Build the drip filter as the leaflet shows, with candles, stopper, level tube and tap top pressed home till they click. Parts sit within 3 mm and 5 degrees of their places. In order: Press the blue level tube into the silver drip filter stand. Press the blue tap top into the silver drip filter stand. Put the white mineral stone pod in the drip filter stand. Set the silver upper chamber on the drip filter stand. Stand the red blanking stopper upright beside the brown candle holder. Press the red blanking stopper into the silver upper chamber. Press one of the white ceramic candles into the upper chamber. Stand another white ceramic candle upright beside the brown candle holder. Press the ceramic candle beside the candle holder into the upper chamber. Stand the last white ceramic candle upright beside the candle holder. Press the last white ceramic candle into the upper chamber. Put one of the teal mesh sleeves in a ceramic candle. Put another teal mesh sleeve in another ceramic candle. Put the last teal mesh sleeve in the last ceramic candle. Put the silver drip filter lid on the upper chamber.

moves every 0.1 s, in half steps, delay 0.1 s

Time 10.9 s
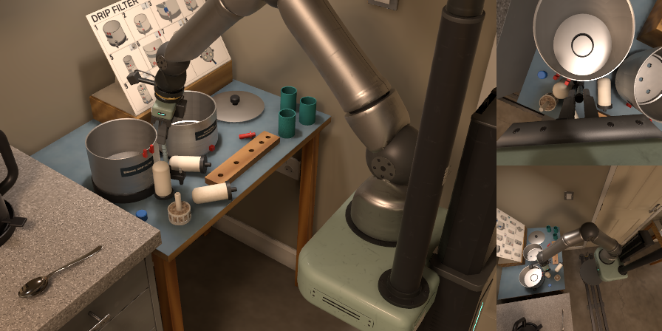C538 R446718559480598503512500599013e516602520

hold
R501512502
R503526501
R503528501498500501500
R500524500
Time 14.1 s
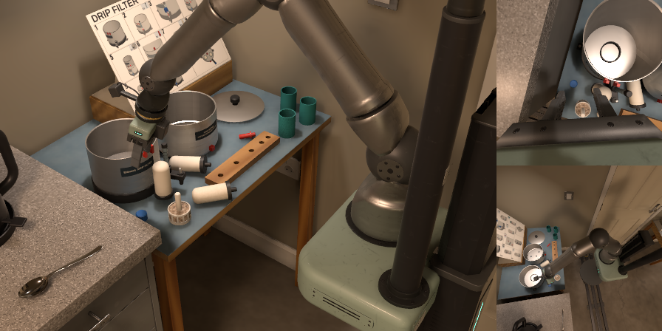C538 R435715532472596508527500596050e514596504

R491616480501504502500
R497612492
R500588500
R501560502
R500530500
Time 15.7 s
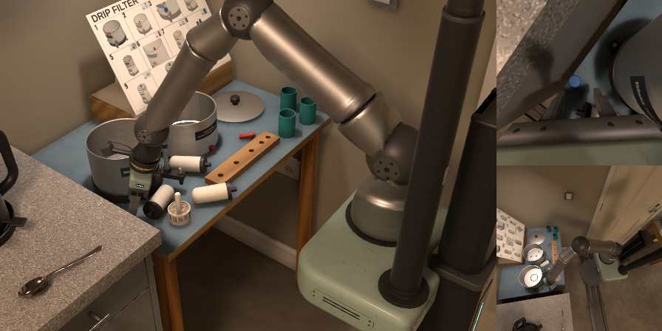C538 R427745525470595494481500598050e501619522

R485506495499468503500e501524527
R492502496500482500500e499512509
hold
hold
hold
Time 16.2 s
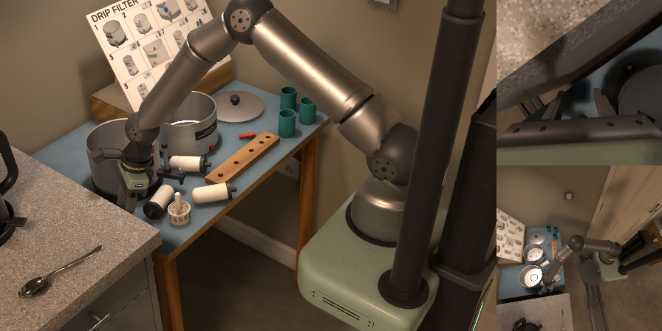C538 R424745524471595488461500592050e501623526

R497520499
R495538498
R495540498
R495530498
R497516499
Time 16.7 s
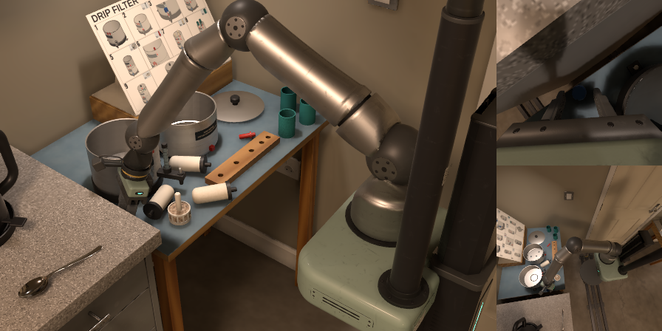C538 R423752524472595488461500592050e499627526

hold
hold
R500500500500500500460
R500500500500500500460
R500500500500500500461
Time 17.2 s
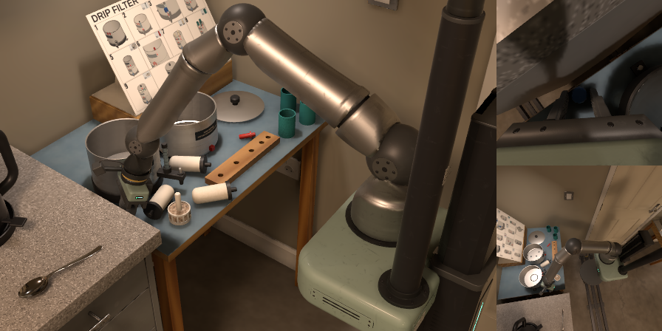C538 R423754524471595488461500592027e498629526

hold
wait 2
R500470500
R503436501
R519412506500502500500
R536404513
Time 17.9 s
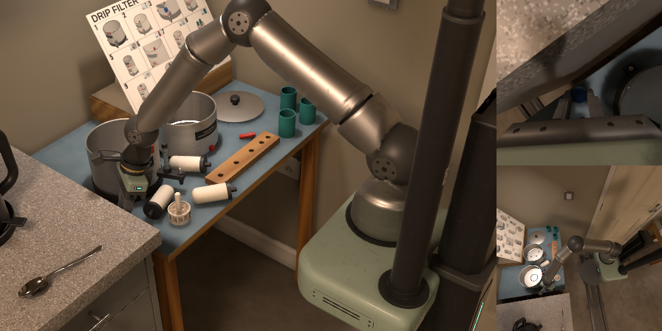C538 R424745524471595488461500592027e500624526

R562410520499504498500
R582426526497508499500
R591442535498508501500
R593450546500508500500
R576450564499510498500
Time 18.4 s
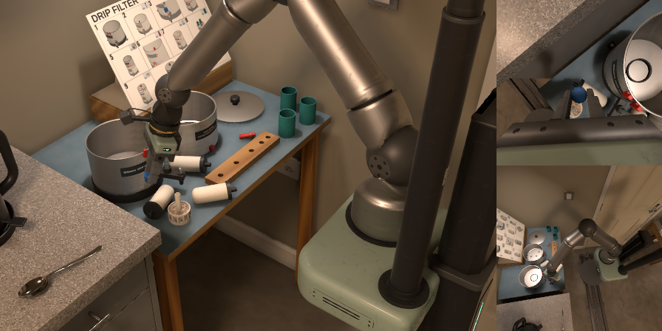C538 R444723532470595490467499594027e520603526

R555450582499512498500
R534468596499512498500
R519496595500510500500
R508548565500506500500
R504588528500504500500
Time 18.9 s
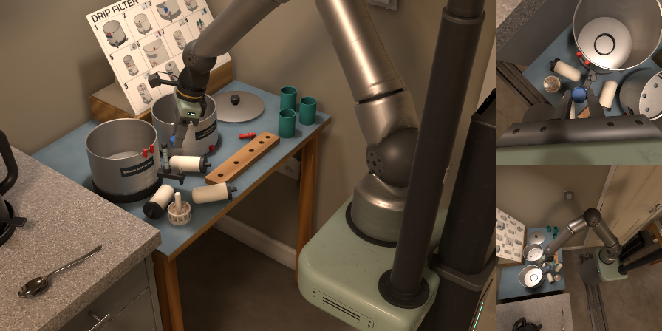C538 R455716555470595493477500597027e535599532

R500586506
R500560500
R500528500
hold
R500500500
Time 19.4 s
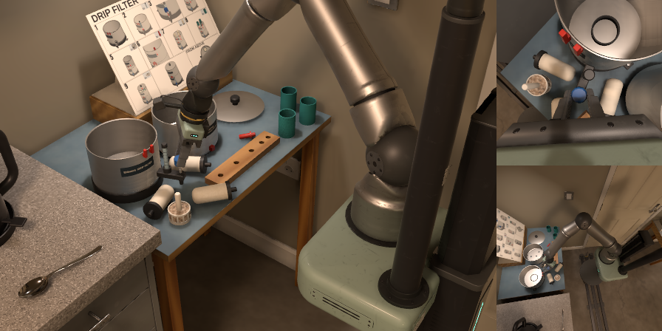C538 R455733557470595493478500597027e529609540

hold
R499502498
R499514498
R500526500
R501530502
R500526500
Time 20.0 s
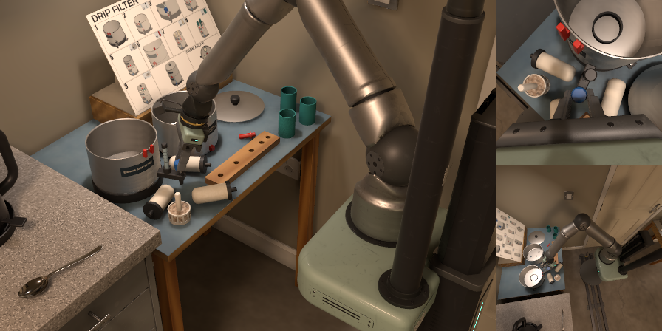C538 R455737556470595493478500597027e528611541

R497522499
R497520499
hold
hold
R500506500
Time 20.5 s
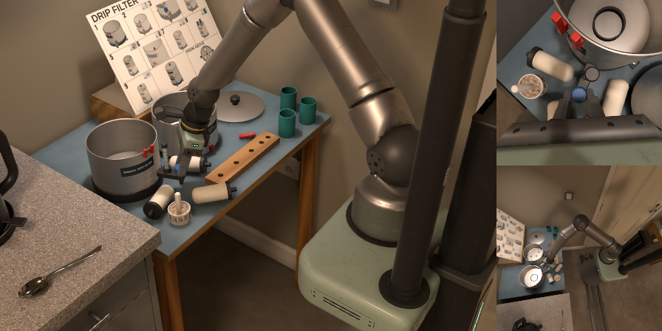C538 R455740556470595493478500597027e526613542

R500498500
R502496499
hold
hold
R500496500500500500519
hold
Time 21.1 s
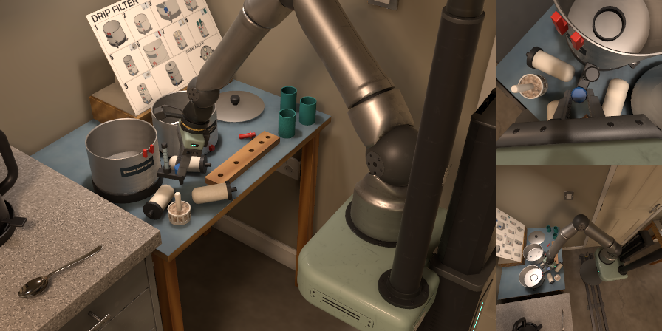C538 R455740556470595493478500597027e526613542

hold
R502498499
hold
R500500500
hold
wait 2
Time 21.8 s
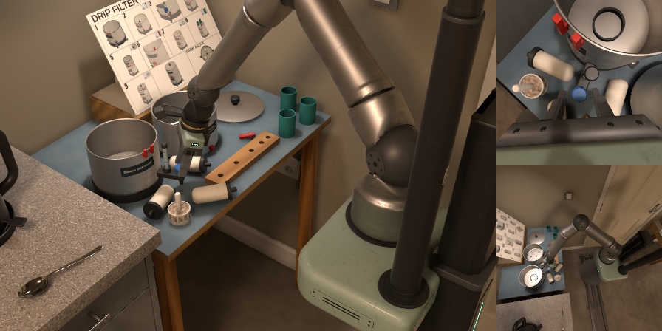C538 R455739556470595493478500597046e527612542

R499472498
R500446489500506500490
R503452454499524498500
R505474420499542498500
R504490403500552500500
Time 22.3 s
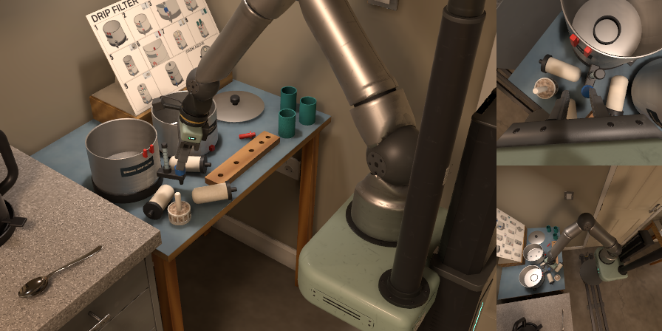C538 R456730549470595497491500600036e527605535

R507502406500552500500
R505506426500542500500
R503504448500528500500
R503502473499514498500
hold
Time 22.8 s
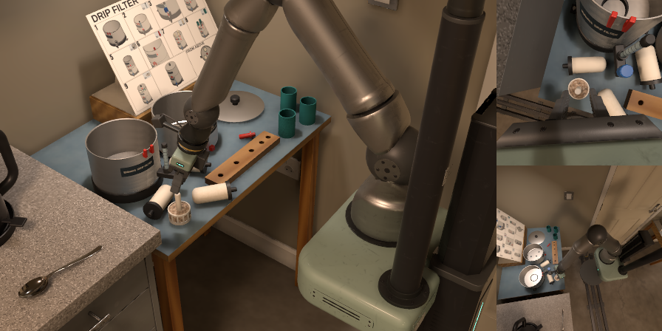C538 R457730529470595508528500596036e517596509

R500502500500500500500
hold
hold
R496526501
R492550503
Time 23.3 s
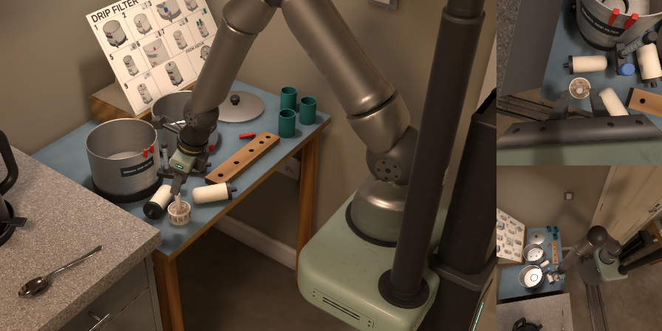C538 R457731529470595509529500596036e516596507

R492550501
R494536500
R498520501
hold
hold
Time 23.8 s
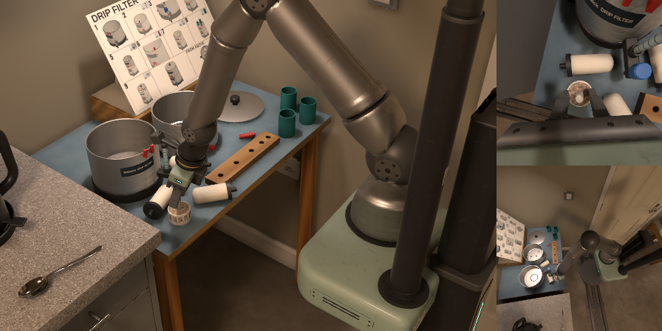C538 R456741529471595509529500596036e509603511

R500500500500500500464
hold
hold
hold
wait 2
R500468500
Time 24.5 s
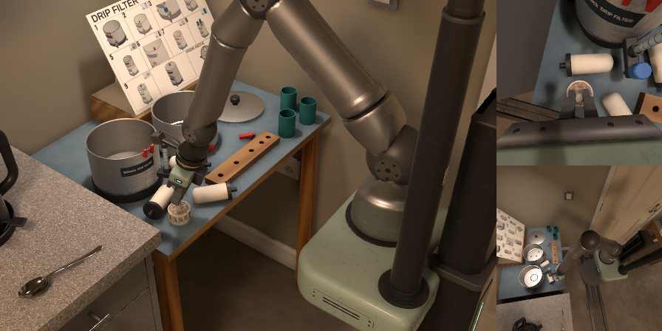C538 R456741529470595509529500596013e509603511

R500430500
R500398500
R498382501
R493378511
R485386529
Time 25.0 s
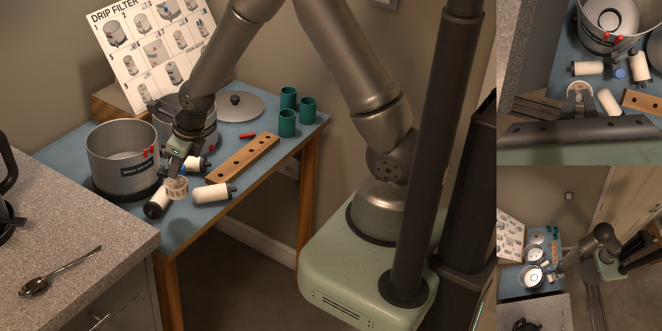C538 R455714530470595509529500596013e525588502

R466412559
R443442584
R422466590e456532533
R408478582e440544534
R402482577e438556541
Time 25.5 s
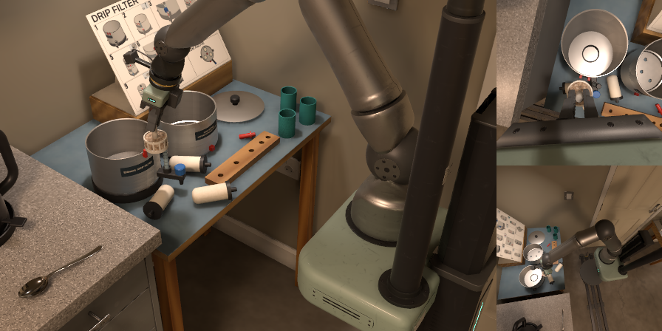C538 R441699548471595508529501596013e524590506

R407494578
R418528567
R433560551
R462570531
R487558511
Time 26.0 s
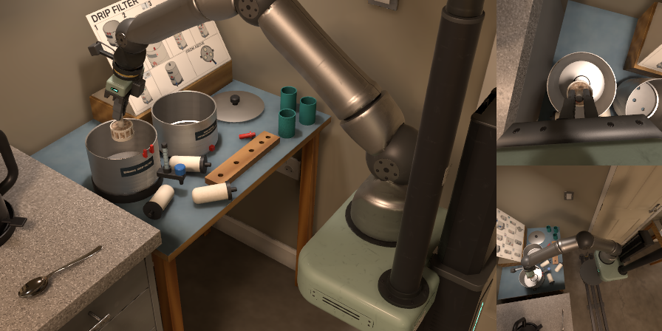C538 R418706566471595508529501596013e507609518

R498532501
hold
hold
hold
R500526500
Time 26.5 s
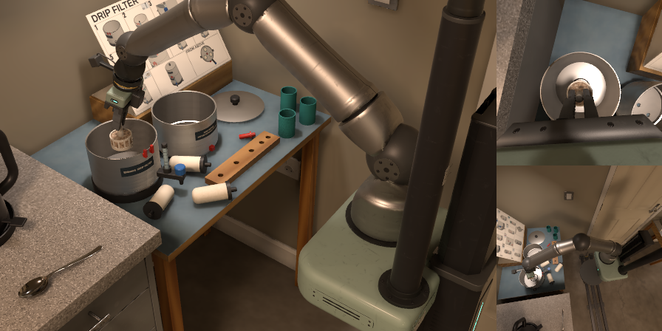C538 R418712566470595509529500596013e504614520

R500552500
R500568500
R502570499500502500500
R502556499
R500538500
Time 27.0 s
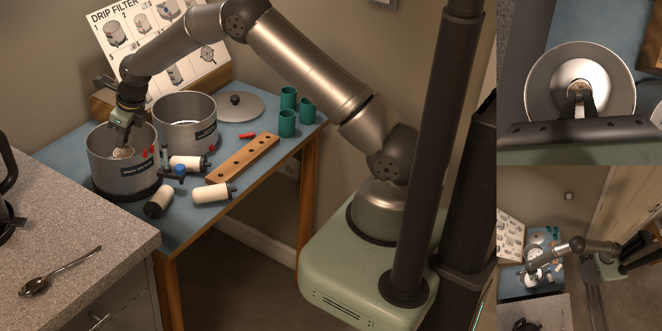C538 R418729566471595509530500595013e499622523

R500526500
R500522500
R500510500
hold
hold
R500500500500500500519
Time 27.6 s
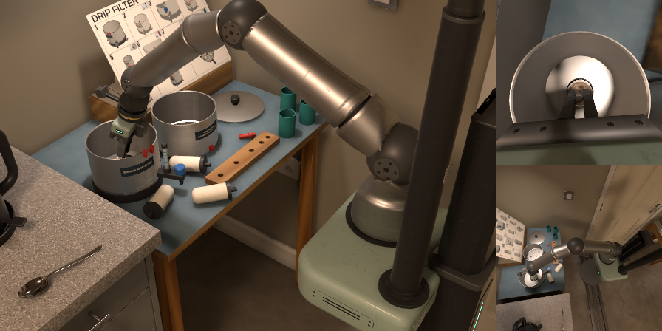C538 R418733566471595509530500595013e498625524

hold
hold
hold
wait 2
R500468500
R503432503499500498494
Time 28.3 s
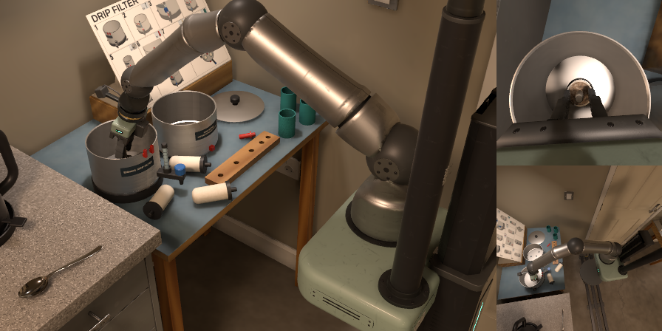C538 R418733566471595509530500595032e498625524

R517408513499502496500
R534406530498506494500
R560438555496512489500
R582482575495516485500
R589512583493516486500
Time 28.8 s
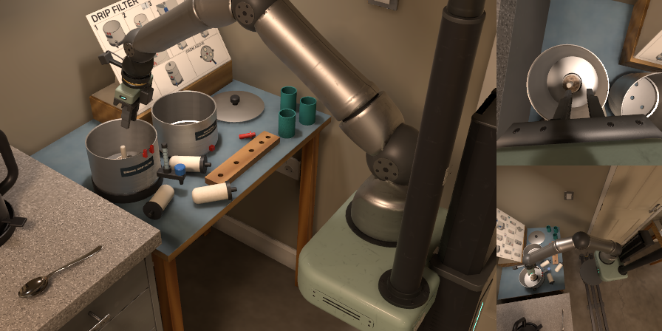C538 R426712573476597509534500594026e506614523

R586524575493516486500
R559538551496512489500
R528544526498506494500
R512528509
hold
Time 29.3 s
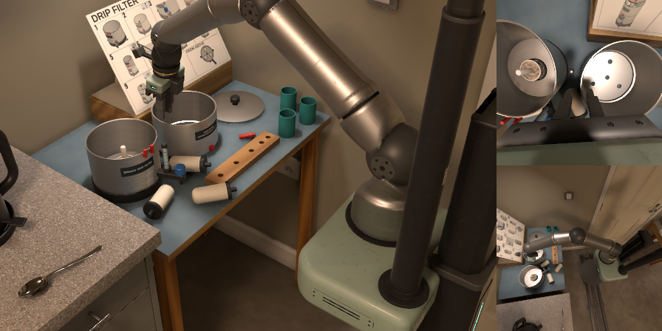C538 R444720590487599506546500589026e509618532

hold
hold
R497522503
R497546503
R496554501
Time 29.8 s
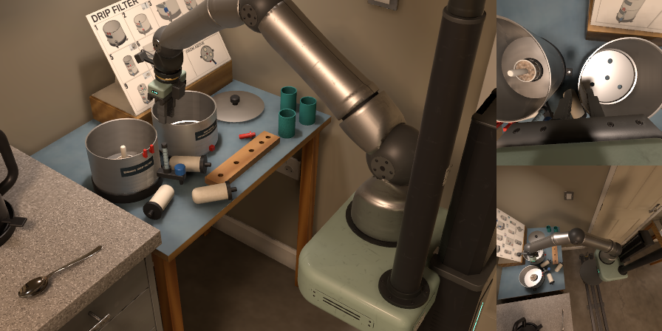C538 R444726591488599506546500589026e508622533

R496548501
R496540501
R498532501
R500516500
hold
